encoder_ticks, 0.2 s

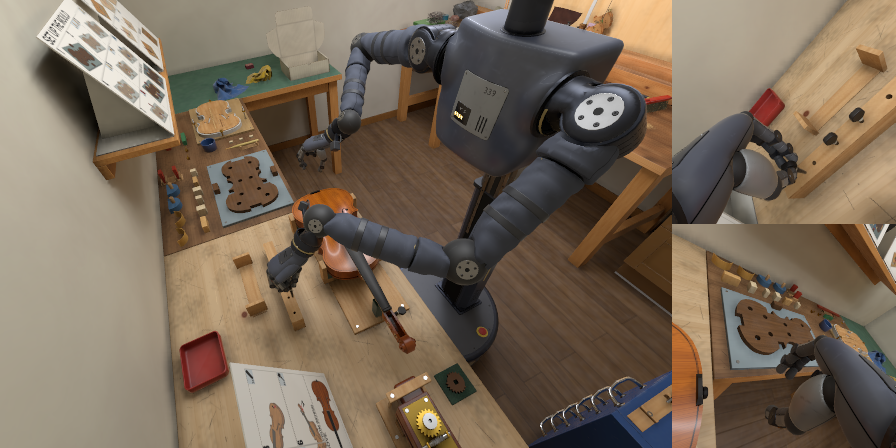R joints 6 78 -46 132 5 -80 106, 388 -395 943, 13 -11 -99, 77 -62 17, 41, tips 15 19 125, 24 75 126, 7 75 125, -10 40 66, -21 39 60. L joints 42 3 -48 74 7 -74 35, 631 6 922, 2 11 -99, -99 17 0, 3, tips 15 -36 124, 24 -53 126, 7 -54 125, -10 -42 56, -22 -42 51. Torso joints 809. Base. Camera 679 466 1610, -27 -63 -73, -89 44 -6
2117,2940,1526,3555,2108,1141,3254,41,15,19,125,24,75,126,7,75,125,-10,40,66,-21,39,60,2531,2085,1497,2885,2123,1206,2447,3,15,-36,124,24,-53,126,7,-54,125,-10,-42,56,-22,-42,51,809,0,0,2048

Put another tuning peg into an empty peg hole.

2117,2939,1526,3556,2108,1139,3254,41,15,18,125,24,75,126,7,75,125,-10,40,66,-21,39,60,2535,2156,1434,2997,2137,1147,2311,0,18,-57,115,21,-42,121,5,-44,119,-10,-42,56,-21,-41,51,809,0,0,2048
